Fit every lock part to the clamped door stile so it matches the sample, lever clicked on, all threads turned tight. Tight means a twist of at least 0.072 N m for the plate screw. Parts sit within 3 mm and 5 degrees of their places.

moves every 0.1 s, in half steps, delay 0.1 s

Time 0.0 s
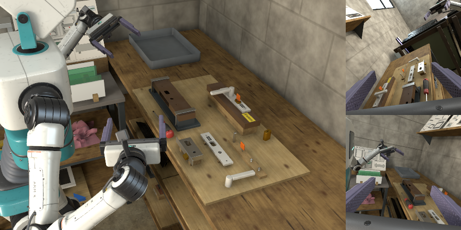C534 R474658476497507600600495503128e420704411 L455661607566515426428542444128e364701626

hold
B496500494
B484500480
B470501463
R494498495 L496496495 B459502449
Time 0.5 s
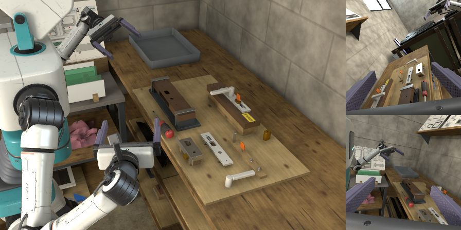C534 R466658468503507600600495497128e408703406 L455661600561515422425541449128e365701624

R495498496 B453502441
R498500499 B453502441
B459502448
B470502461
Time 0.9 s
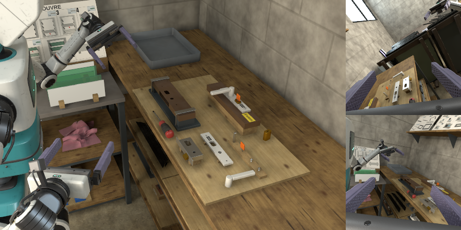C534 R437658445521506598598495479128e370704396 L450660577547515413417542463128e366701617

B484501479
hold
R506502502 L503502502
R503500502
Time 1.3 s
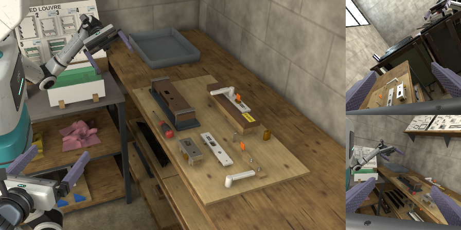C534 R432658442524507597597495476128e362704394 L449661574544515411416542466128e366701616

hold
hold
hold
hold
Le479484521
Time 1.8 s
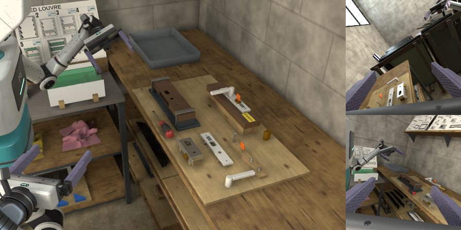C534 R432658442524507597597495476128e363704394 L449660574543515411416542466128e367701616

Le460466543
Le455456546
Le457452543
Le461450541
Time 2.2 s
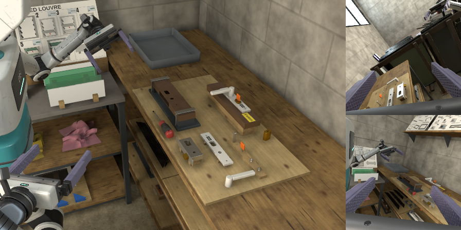C534 R432658442524507597597495476128e362703394 L449660574543515411416542466128e357692625

Le464448538
Le469444534
Le471442531
Le475442526
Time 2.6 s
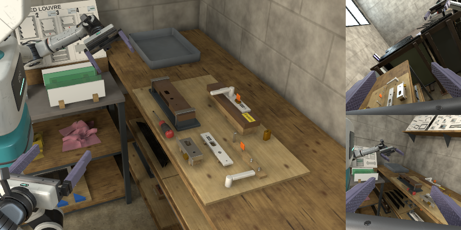C534 R432658442524507597597495476128e362704394 L449660574543515411416542466128e350679633

Le479438524
Le481438521
Le487440518
Le489442514
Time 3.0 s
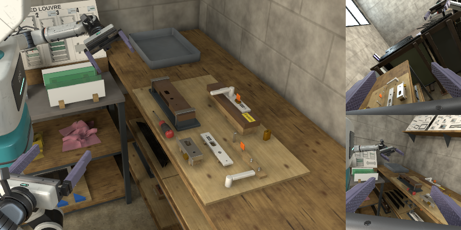C534 R432658442524507597597495476128e362704394 L449661574543515411416542466128e346665638

Le492446511
Le494454508
Le498458506
Le499464504
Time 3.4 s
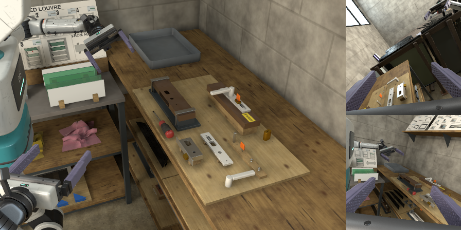C534 R432658442524507597597495476128e362704394 L449661574543515411416542466128e345655640

hold
Le499486502
Le500482503
hold
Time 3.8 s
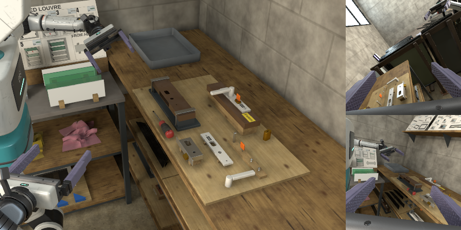C534 R432658442524507597597495476128e362703394 L449660574544515411416542466128e345650640

hold
Le500492503
hold
hold
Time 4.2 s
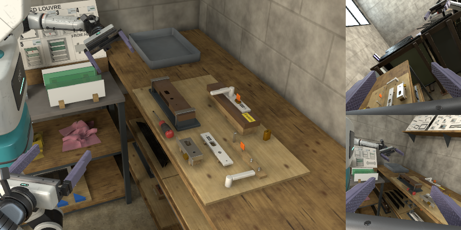C534 R432658442524507597597495476128e362703395 L449660574544515411416542466128e345649640

Le500498503
Le500494503
hold
Le500498503
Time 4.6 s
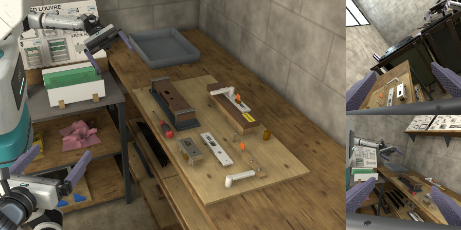C534 R432658442524507597597495476128e362703395 L449660574544515411416542466128e345648640

L502502497500500500460e503500502
Re501500498 L510508483500500500460e514496501
L520516467500498500460e522502504
L532522454499490504500e522506501
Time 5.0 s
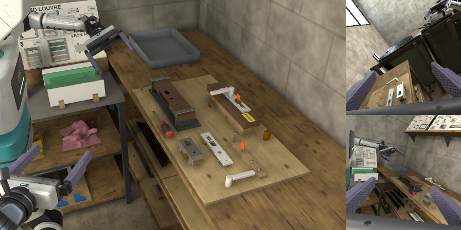C534 R432658442524507597597495476128e362703394 L451662570544515411416542465118e347648640

L537528451499480512460e514506501
L534530455499472514460e507502500
L533528460496468515462e507502500
L533528463496468515500e514502501
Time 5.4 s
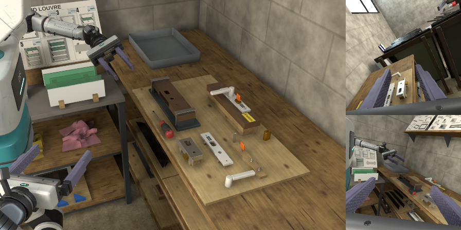C534 R432658442524507597597495476128e362703394 L460669559561519423422531446040e350649641

L531528466498470516500
L520518477499478512500
L511508488499488504500
L508506493499492502500
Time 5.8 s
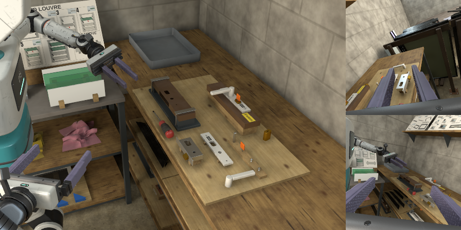C534 R432658442524507597597495476128e362704394 L464673555569522431428526436040e354649641

L508508493499492504500
L508508493499492504500
L506502489498494503500
Re500500500 L503500477495498504500e528460496
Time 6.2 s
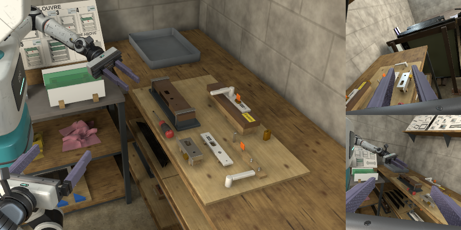C534 R432658442524507597597495476128e362704394 L466674552572522435431523431040e357645640

L503502477498498503500e533438493
L508508496502492504500e528426489
L514512505501486506500e527440488
L517516498500484507500e536456485
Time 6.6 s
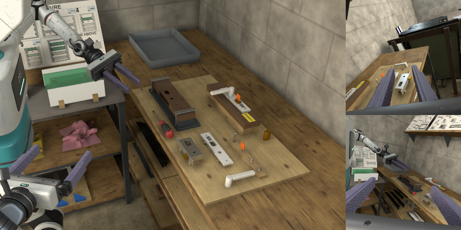C534 R432658442524507597597495476128e362704394 L467675550575524439434521428040e364632638

L516518489501484508500e545460481
L515516484501484508500e549462479
L519518479498480509500e564462468
L525524471498474513500e584464456
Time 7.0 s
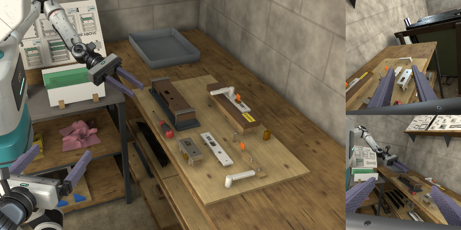C534 R432658442524507597597495476128e362704394 L472679546582529451445515418040e376623633

L528530466496470515500e595476447
L529532465496468515500e597494445
L528532466495468516500e592510439
L527532468497468518500e585516434
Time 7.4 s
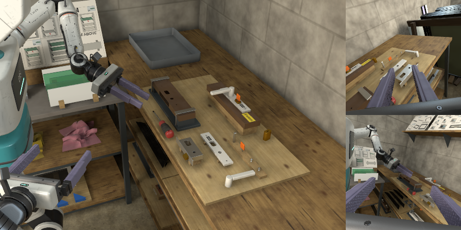C534 R432658442524507597597495476128e362704394 L479686538587539471465507406040e397621621

L527530468498468516500e580520430
L525532467496468515500e576518420
L525532467496468515500e567512415
L525532467496468515500
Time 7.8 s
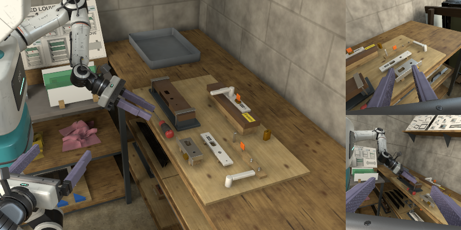C534 R432658442524507597597495476128e362704394 L485693531587549491489502401040e414624604

L525532467496468515500
L524532468496468515500
L523532467496468515500
L523534467496470515500
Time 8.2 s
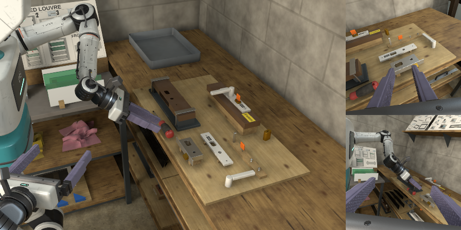C534 R432658442524507597597495476128e363704394 L490701523580559511514500401040e424629585

L523536470496470515500
L523536470496470515500
L524540465498474513500
L528544463498482509500
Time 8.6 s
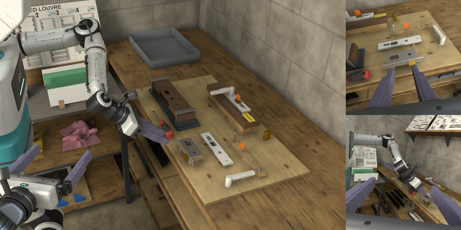C534 R432658442524507597597495476128e363704394 L495709517570567525533500406040e429637568

L529542472499490504500
L525536484
L516524492
L507510498
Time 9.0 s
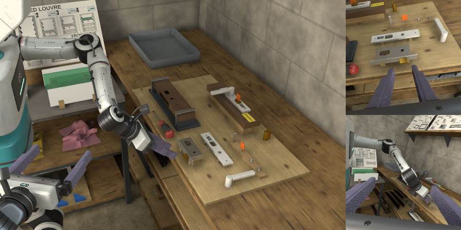C534 R432658442524507597597495476128e363704394 L500717512567569528538501407040e430644559

hold
hold
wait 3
L502500501
hold
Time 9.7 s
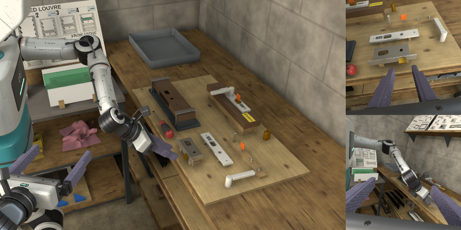C534 R432658442524507597597495476128e363704394 L500717512568568528537500407040e430644560

hold
L502502501
L508508503
L517518508
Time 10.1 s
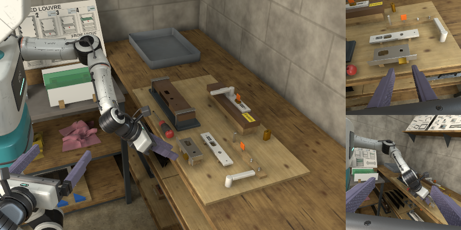C534 R432658442524507597597495476128e362704394 L501717513568568528538500407040e430644560

L523526510
L527528511
L527528511
L526526509
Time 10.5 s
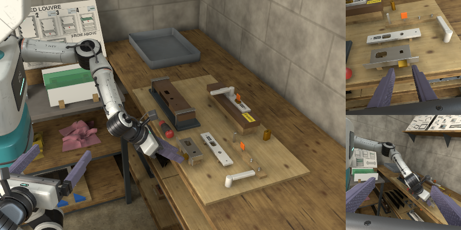C534 R432658442524507597597495476128e362704394 L506724515567568528538500407040e429649559

L520518507
L514512505
L508508503
L504504501
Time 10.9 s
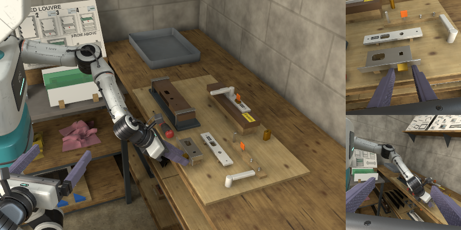C534 R432658442524507597597495476128e363704394 L510727516568568528537500407040e429652558

hold
hold
L499500502500500500460
hold
L500500500
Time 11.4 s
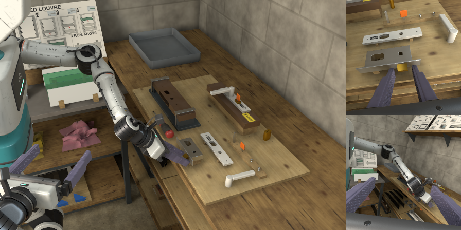C534 R432658442524507597597495476128e363704394 L510727517568568527537500407040e429652558

hold
hold
hold
hold
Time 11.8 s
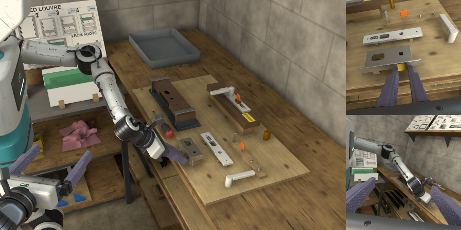C534 R432658442524507597597495476128e363704394 L510727517568568528537500407021e429652558

hold
L498496499
L493490500e500486507
L472476507e503470520
L447468517
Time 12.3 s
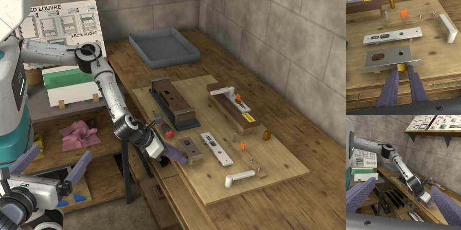C534 R432658442524507597597495476128e362704394 L507724517568568527537500407021e430649560

L434472540501500498500
L432478564502500497500
L437486580502500497500
L444490588502498497500
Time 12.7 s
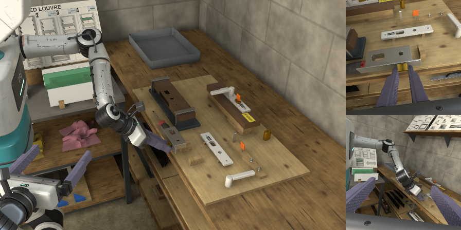C534 R432658442524507597597495476128e363704394 L492720529569567527536500407021e428641576

L448494591502498497500e481478578
L451498594e474476581
L457500596502500497500e468482581
L462502597502498497500e465488576
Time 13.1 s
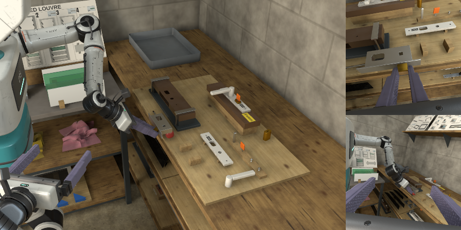C534 R432658442524507597597495476128e363704394 L480719552571565528536500407021e422637595

L466502597502498497500
L471506598502500497500e448508586
L478506599502500497500e432534596
L485508599502498497500e423542592
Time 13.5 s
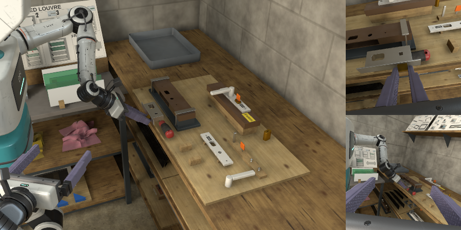C534 R432658442524507597597495476128e362704394 L474721574572563528537500407021e410639615

L500510596e422534579
Re499496502 L514508584e435522556
L522506560e464506528
L526506535501500498500e490500507
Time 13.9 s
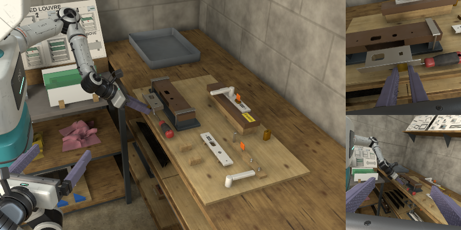C534 R432658442524507597597495476128e362704394 L476723589572563529537500407021e396644627

Re501500498 L519500515e500498500
L504500505
L500498500
hold
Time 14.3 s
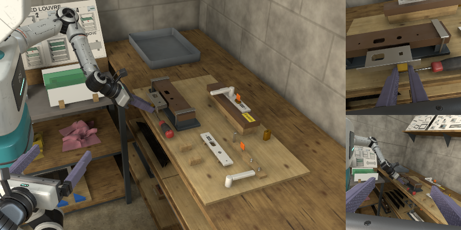C534 R432658442524507597597495476128e363704394 L479723592573562529537500407021e395644627

L498500499501500498500
hold
L503500500
L506498502
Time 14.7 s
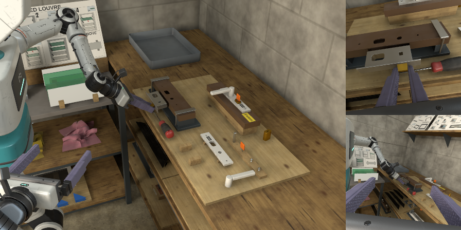C534 R432658442524507597597495476128e363704394 L479723592573562529537500407021e395644627

L506498502
L508498503
L508500503
L503504502
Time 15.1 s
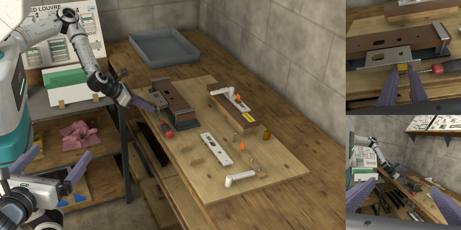C534 R432658442524507597597495476128e363704394 L480723592573562529537500407021e396644627

L502502501500500500500
L503498500499500504500
L504496501497500508500
L506496502497500508500
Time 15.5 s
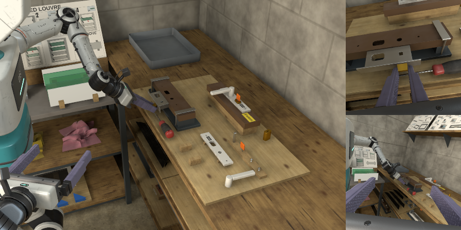C534 R432658442524507597597495476128e362704394 L481723592571564529537500407021e396643627

L506496505498500506500
L508494503498500506500
L508494503
L510496503
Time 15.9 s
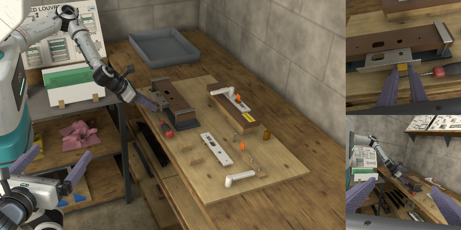C534 R432658442524507597597495476128e362704394 L483722593568568527537500407021e396641627

L510498503
L510498503
L510498503
L511498506500500500500
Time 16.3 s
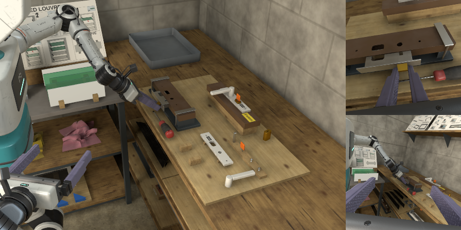C534 R432658442524507597597495476128e362704394 L485722594568568527537500407021e397641626

L509500504
L510498503
L510498503
L511498506
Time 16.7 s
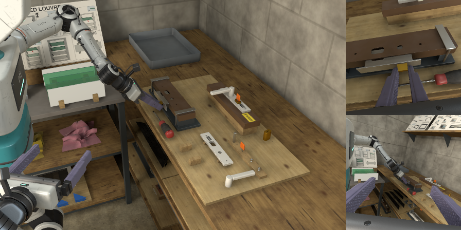C534 R432658442524507597597495476128e362704394 L487722595568568527537500407021e397641626

L509498504
L509498504
L510500503
L510500503
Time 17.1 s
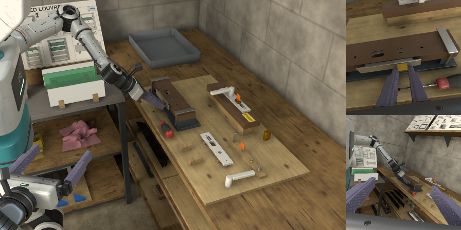C534 R432658442524507597597495476128e363704394 L490722596568568527537500407021e398641625

L509498504
L508498503
hold
hold
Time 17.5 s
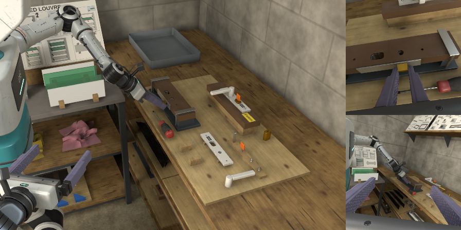C534 R432658442524507597597495476128e362704394 L491722596568568527537500407021e398641625

L500500500
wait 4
L502500501500500500513
L504500501
hold
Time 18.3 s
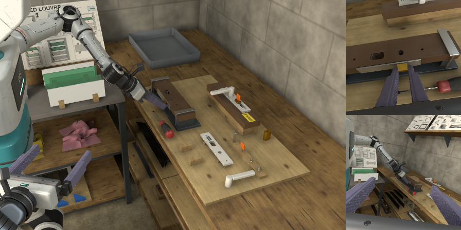C534 R432658442524507597597495476128e362704394 L491722596568568527537500407021e398641625

L506500502
hold
hold
L502500501
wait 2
L497490500
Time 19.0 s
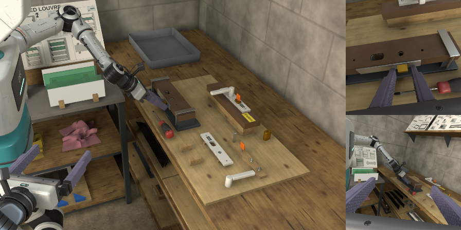C534 R432658442524507597597495476128e362704394 L491722597568568527537500407034e399641625

L491476498
L485464494
L482454494
L484448495
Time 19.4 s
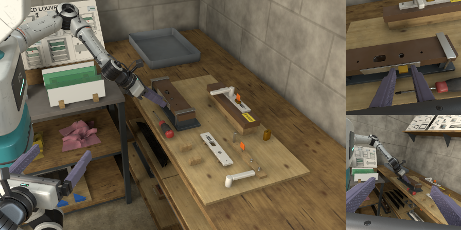C534 R432658442524507597597495476128e362704394 L489716596568568527537500407034e396637627

L488446496
L492442497
L495442496
L497454498
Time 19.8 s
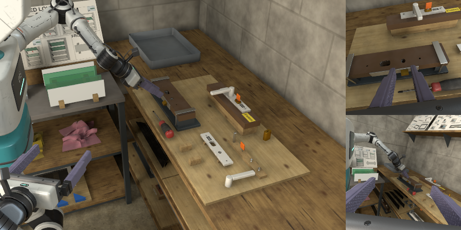C534 R432658442524507597597495476128e362704394 L486702595568568527537500407034e392632628

L499468502
L500484500
L500496500
hold
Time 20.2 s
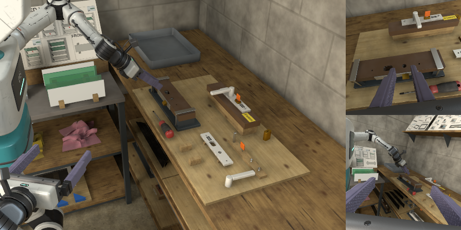C534 R432658442524507597597495476128e362704394 L486697595568568527537500407034e391630628

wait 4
L498502499
Le501496498
hold
hold
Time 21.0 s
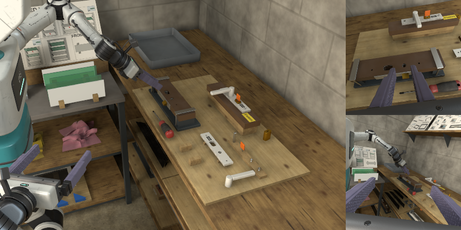C534 R432658442524507597597495476128e362704394 L486698595568568527537500407034e391629628

hold
B503500494
B508500483
B513500471
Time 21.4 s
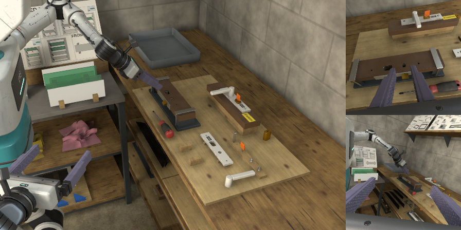C534 R432658441526507596597495475128e361704394 L488698593568568526536500407034e395629628

L504500498 B518499459
B522499449
R500500497 B526499441
L501502498 B529498435
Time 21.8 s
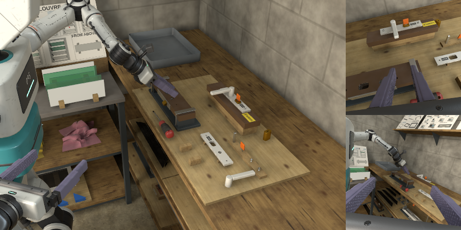C534 R431658432539507592592495462128e354704395 L508698574571568517523500403034e423629620

B531498430
L501500498500502500500 B533498427
B533498425
L500500500 B533497426
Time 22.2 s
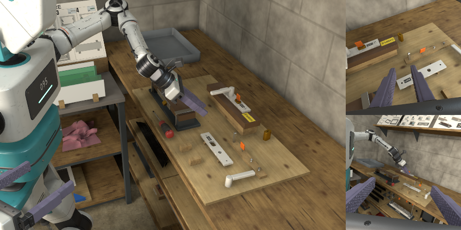C534 R428658415560507579580495440128e345704398 L538698534573568498497500400034e463629602

B531497429
B529498434
B526499441
B522499449
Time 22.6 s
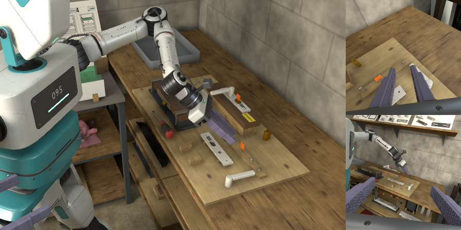C534 R422658403574507567567495426128e337704403 L552698499571568485479500402034e494629578

L499500502 B518499459
B514500469
L499498504 B509500481
R502500501
